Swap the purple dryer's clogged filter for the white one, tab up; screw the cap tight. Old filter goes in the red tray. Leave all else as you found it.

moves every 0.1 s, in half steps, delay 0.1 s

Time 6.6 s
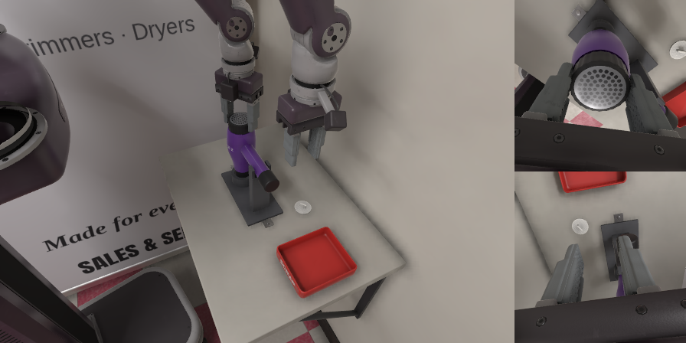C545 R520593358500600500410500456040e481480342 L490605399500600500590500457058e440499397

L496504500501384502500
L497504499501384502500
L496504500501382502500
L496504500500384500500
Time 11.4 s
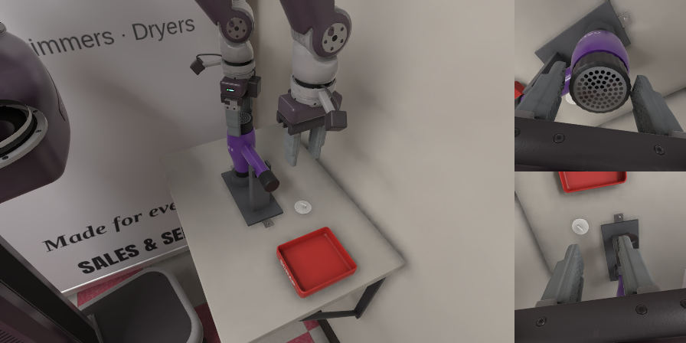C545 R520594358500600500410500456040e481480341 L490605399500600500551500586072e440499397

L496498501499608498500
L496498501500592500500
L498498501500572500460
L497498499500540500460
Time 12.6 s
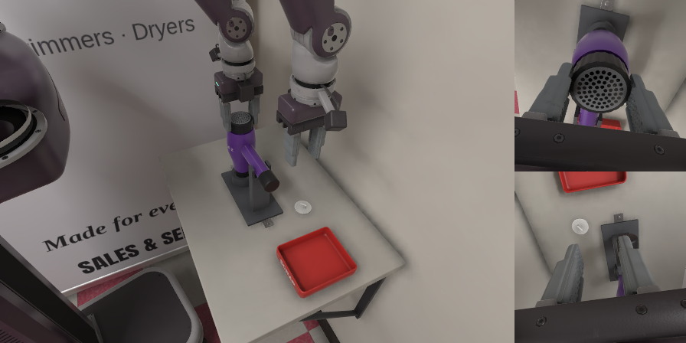C545 R520593358500600500410500456040e481480341 L490605399500600500586500551058e439499397

L498498501500386500500
L498498501500386500500
L496498501500386500500
L496498501501386502500
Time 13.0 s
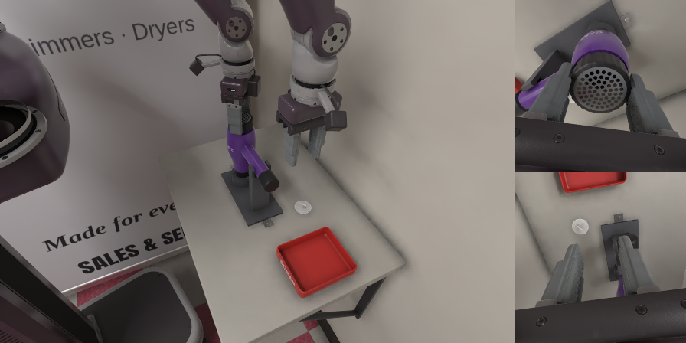C545 R520593358500600500410500456040e481480341 L490605399500600500516500599058e439498397

L498498501501386502500
L496498500501386502500
L496498500502386499500
L496498500503386501500
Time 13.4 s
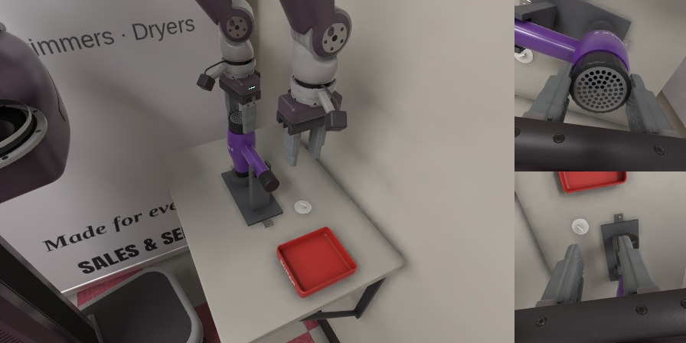C545 R520594358500600500410500456040e481480341 L490605399501600500427501568058e439498397

L496498501501384502500
L496498501500386500500
L496498501500386500500
L497498499501386502500
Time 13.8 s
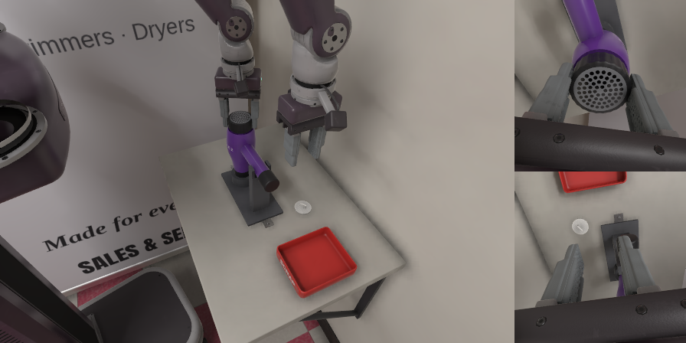C545 R520594358500600500410500456040e481480341 L490605399500600500400500497058e439498397

L497498499500386500500
L496498500500386500500
L496496500500390500500
L498490501500412500500
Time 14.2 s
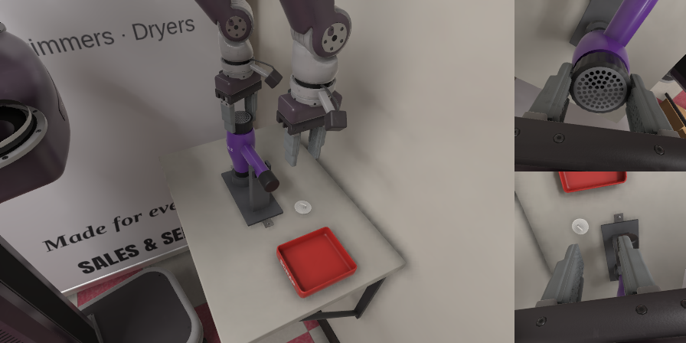C545 R520593358500600500410500456040e481480341 L490605399500600500439500421058e439498397

L498486501500438500500
L496484501500466500500
L496486501
hold
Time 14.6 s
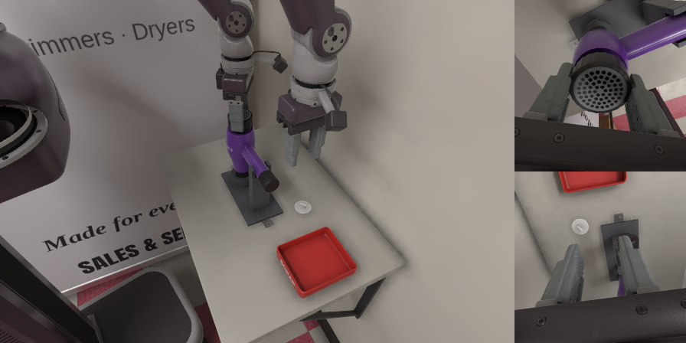C545 R520594358500600500410500456040e481480341 L490602399500600500484500401058e438497397

hold
hold
R485498516 L496482501
R471498537 L493468511
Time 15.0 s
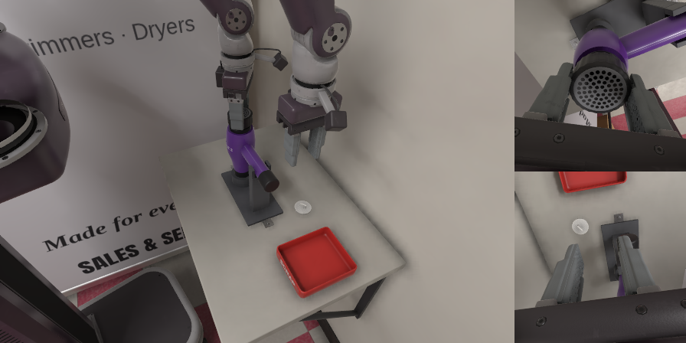C545 R519594359500600500410500456040e480480342 L490600399500600500484500401058e438495397

R451500563 L478470545
R433502588 L463480578
R423502602 L455486602
R422502604 L452492615
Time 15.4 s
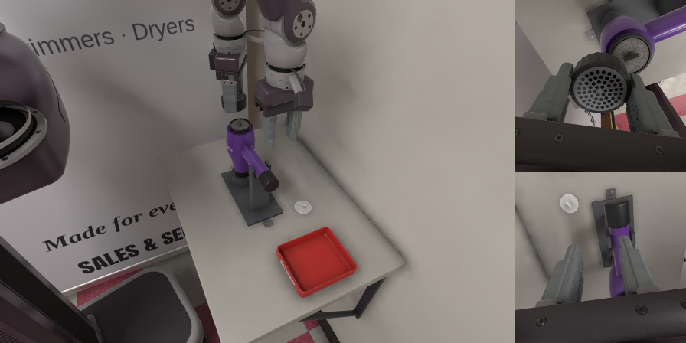C545 R509594374500600499410500456040e475480350 L485596411501600499484499401058e435490403

R423502602 L455496607
R428502593 L461496590
R445500570 L474496557
R463500544 L487498527
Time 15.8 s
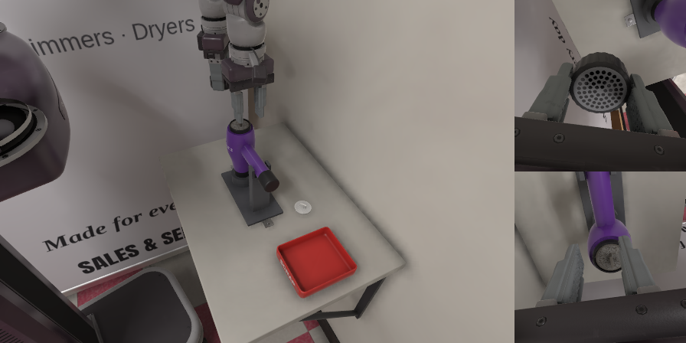C545 R493595395500600499410500456040e466481363 L476595433501600499484499401058e430488416

R482500520 L495498508
hold
hold
hold
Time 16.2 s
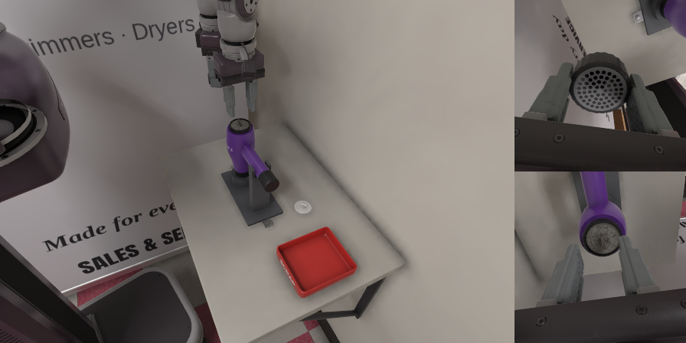C545 R489595400500600500410500456040e463482367 L475595436500600500484500401058e429487418

hold
hold
R499498498 L499500496
hold
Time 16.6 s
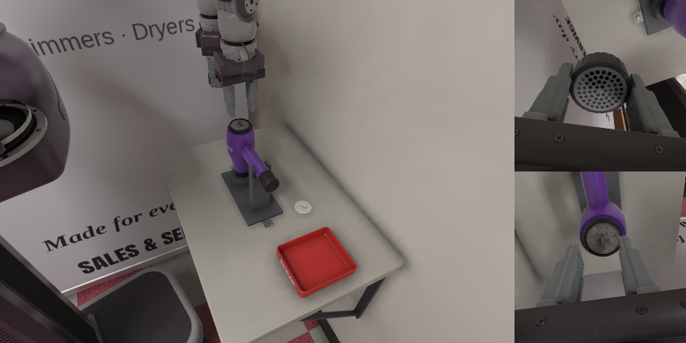C545 R490595400500600500410500456040e463482367 L475595435500600500484500401058e429488418

hold
hold
R494518500500502500486
R489538504500502500478
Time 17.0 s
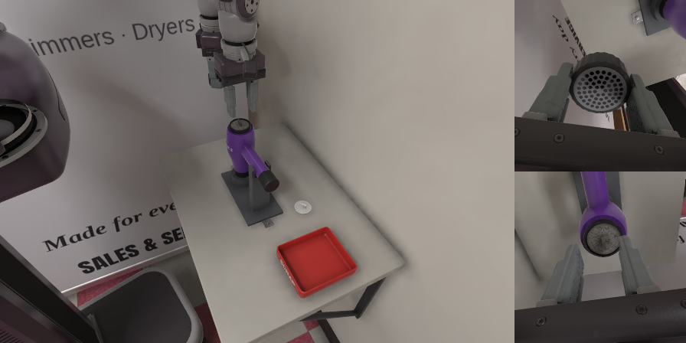C545 R490595400500600500410500457038e463482367 L475595435500600500484500401058e429488418

R491540505
R495532504
R496516501
R497504499502500499482
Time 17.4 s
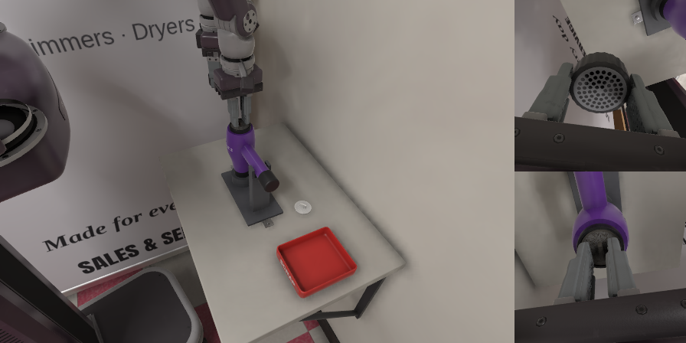C545 R488604401499600499410499457018e464488370 L475595435500600500484500401058e429488418

R497498497
R497496497
R499484498
R505472496500498500500
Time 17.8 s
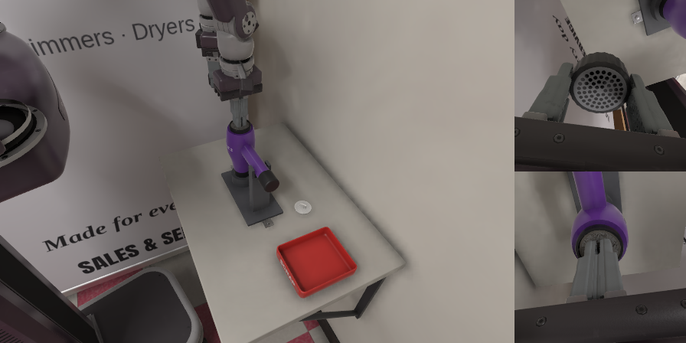C545 R488604400500600500410500457003e464488370 L475595435500600500484500401058e429488418

R527480486500496500500
R556496472500494500500
R581518459499494498500
R597536450499494498500
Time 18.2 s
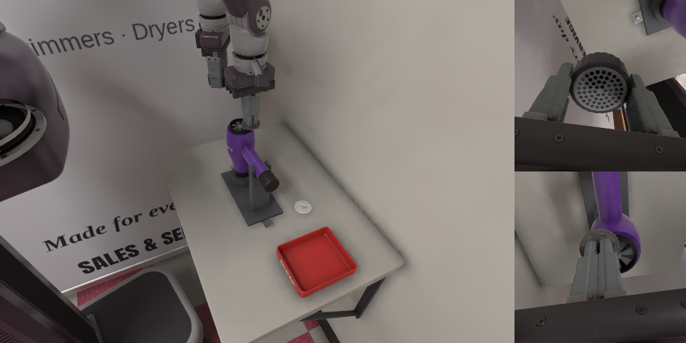C545 R497601396499600500411500454003e467487366 L475595435500600500484500401058e429488418

R602546446499494498500
R598550442501494497500
R585554431501496497500
R575556420499496498500
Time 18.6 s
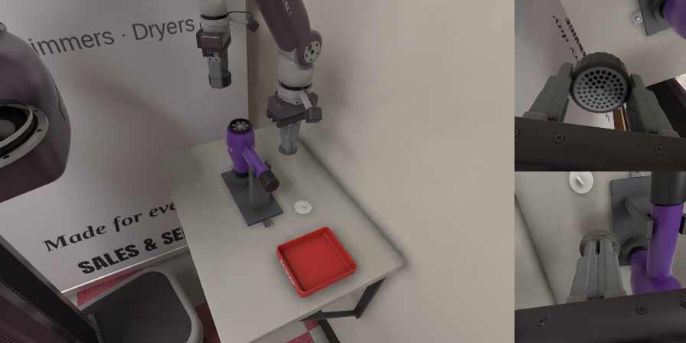C545 R521613382499600500414499450003e484502357 L475595435500600500484500401058e429488418

R556558406499494498500
R538558398500494496500
R519556392499494496500
R502554388499494498500
